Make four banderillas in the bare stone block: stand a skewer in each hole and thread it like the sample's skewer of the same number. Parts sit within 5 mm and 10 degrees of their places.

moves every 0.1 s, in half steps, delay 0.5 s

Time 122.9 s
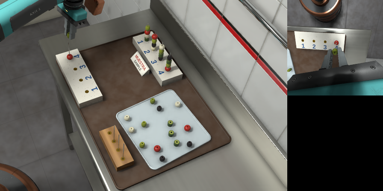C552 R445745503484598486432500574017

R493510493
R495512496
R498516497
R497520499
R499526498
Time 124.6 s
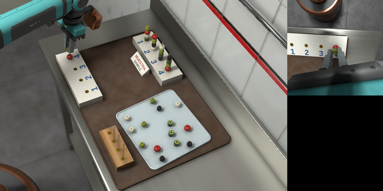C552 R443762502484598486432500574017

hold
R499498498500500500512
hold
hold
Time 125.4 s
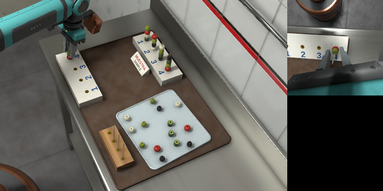C552 R443767502484598486432500574029

R556454515
R580458493
R602466463
R613478436
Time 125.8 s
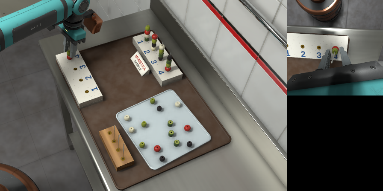C552 R443766503484598486432500574029

R619488418
R616494410
R616500406
R613502405
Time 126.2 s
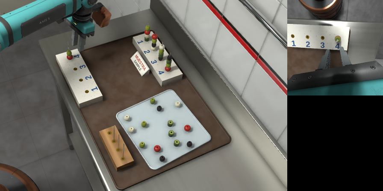C552 R453760504484598486432500574029

R612502403
R611506402499500498497
R612508399499500498496
R610508400
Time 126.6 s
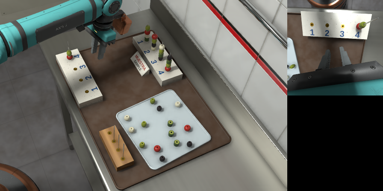C552 R473758492484598486432499574029

R610508400
R608512401
R608514401
R608518401
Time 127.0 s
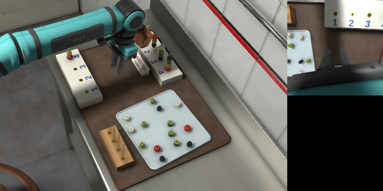C552 R492759476484598486432499574025

R606520402
R604528406
R599536409
R582542424
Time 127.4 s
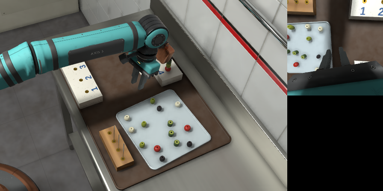C552 R510761459484598486433499574025

R556544447
R529534471
R511520487
hold
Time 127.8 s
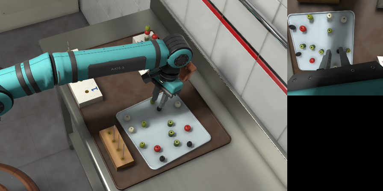C552 R529765443484598486433499574025

hold
hold
hold
hold
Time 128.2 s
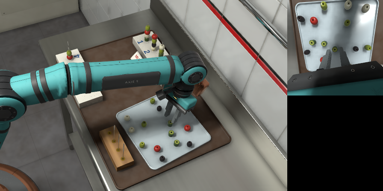C552 R538772434484598486433499574025

R497496502
hold
R495494503
hold
R497496502
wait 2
R497514499
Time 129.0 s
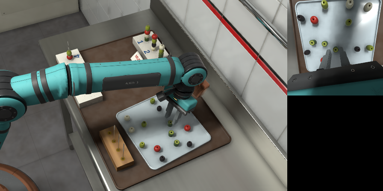C552 R538773434484598486432500574025

R497530499
R497540499
R497536499
R497524499
hold
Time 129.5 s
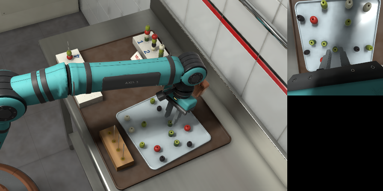C552 R538772434484598486432500574025

hold
R498498501500500500497
hold
R498498501500500500497
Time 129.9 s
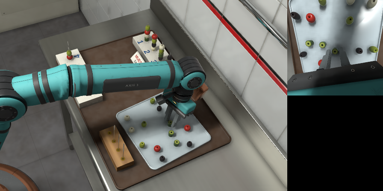C552 R538778434484598486432500574025

hold
R497496499500500500497
hold
hold
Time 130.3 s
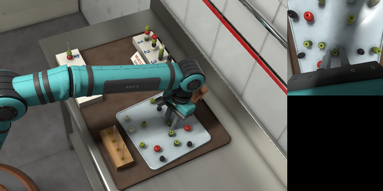C552 R538780434484598486432500574022

hold
R490478506
R478458514
R452438532
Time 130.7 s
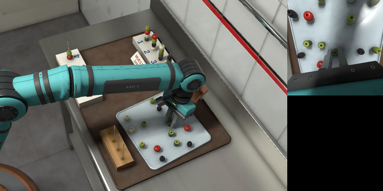C552 R538780434484598486432500574017

R428428551
R409432565
R399440573
R394450576
R391454578
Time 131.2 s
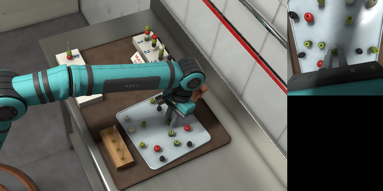C552 R537777435484598486432500574017

R389458580
R389462580
R389464580
R388468581
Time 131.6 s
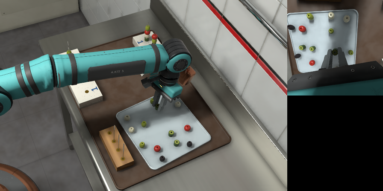C552 R524767445484598486432500574017

R388468581
R388470581
R388470581
R388470581
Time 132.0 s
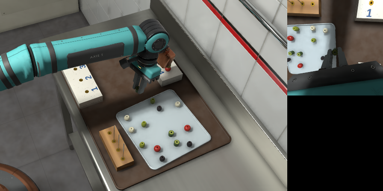C552 R507760458485598485432500574017

R388470581
R388472581
R389470580
R389472580
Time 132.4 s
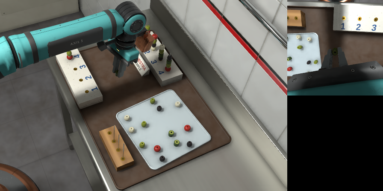C552 R488755471485598485432500574017

R393472577
R397476573
R418480557
R441486541
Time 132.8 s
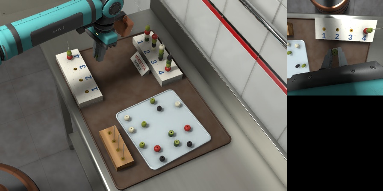C552 R470750485485598485432500574017

R467492523
hold
hold
hold
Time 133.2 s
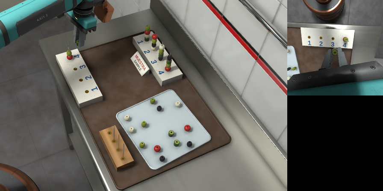C552 R452746498485598485432500574017

hold
hold
hold
R501498497
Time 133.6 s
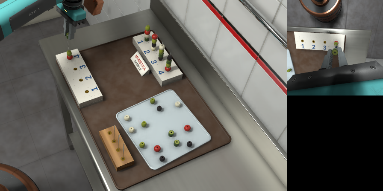C552 R444745504485598486432500574017

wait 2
R496500493
R493502488
R490504487
R491506489
R493510493
R497514495
R498516497
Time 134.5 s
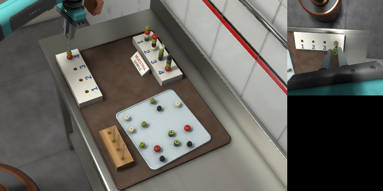C552 R444745504484598486432500574017

R499520498
R499524498
R499532498
R500540500
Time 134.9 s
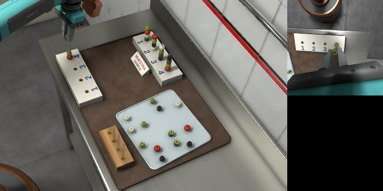C552 R443746502484598486432500574017

R498546501
R498544501
R497538499
R499526498
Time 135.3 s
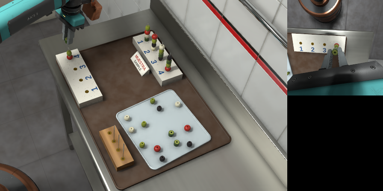C552 R443750502484598486432500574017

R499518498
hold
hold
hold
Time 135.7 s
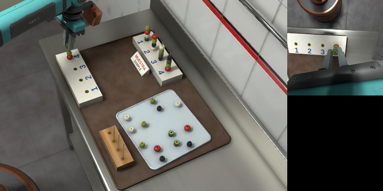C552 R443757502484598486432500574017

hold
R499498498500500500508
hold
hold
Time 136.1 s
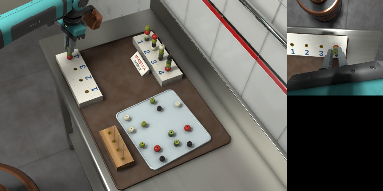C552 R443761502484598486432500574017

hold
R509490504
R526478515
R556464515
R590456506
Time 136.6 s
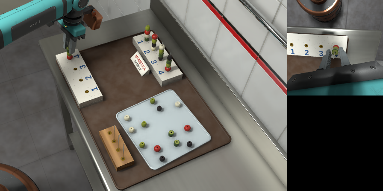C552 R443762502484598486432500574025

R614460479
R621472449
R620484424
R617490412
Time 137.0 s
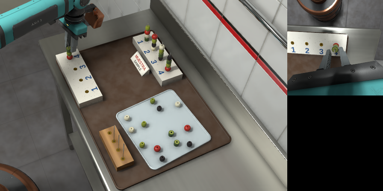C552 R445760504484598486432500574025

R617494407
R617494407
R617496407
R617496407
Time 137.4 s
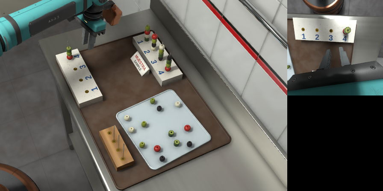C552 R464754500484598486433499574025

R616496406
R614496407
R614496407
R615494408
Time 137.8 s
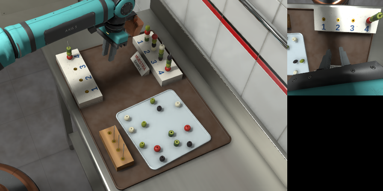C552 R483753485484598486433499574025

R613504409
R611522413
R592552425
R565586446
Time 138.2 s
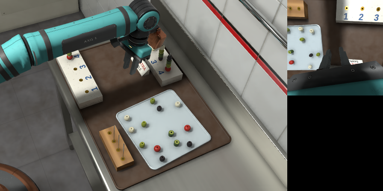C552 R503753470484598486433499574025

R537596468
R515586486
R504556495
R499528498
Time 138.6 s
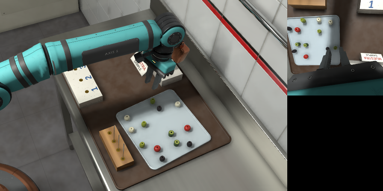C552 R522755455484598486433499574025

hold
hold
hold
hold
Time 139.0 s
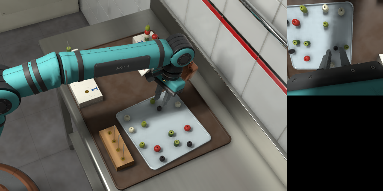C552 R529770450484598486432499574025

hold
R497496502
R495496503
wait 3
R497514499
R497530499
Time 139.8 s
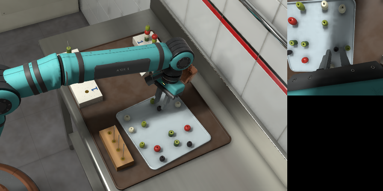C552 R529772449484598486432500574025

R497540499
R497536499
R498524501
hold
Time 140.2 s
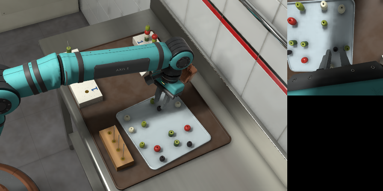C552 R529772450484598486432500574025

hold
R497498499502500499497
R497496499502500499496
hold
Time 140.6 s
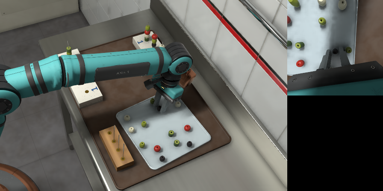C552 R529778450484598486432500574025

R497496499499500498497
hold
R496498500500500500497
R497498499500500500500
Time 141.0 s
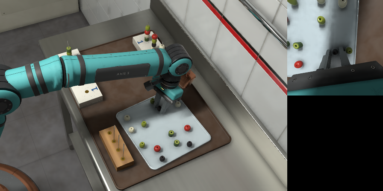C552 R529780450484598486432500574021

hold
R498498501
hold
hold
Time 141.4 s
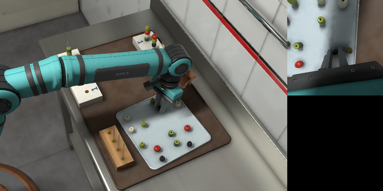C552 R529780450485598486432500574018

R497474499
R497446499
R497406499
R496380500
R489364505
R477364512
R451382530
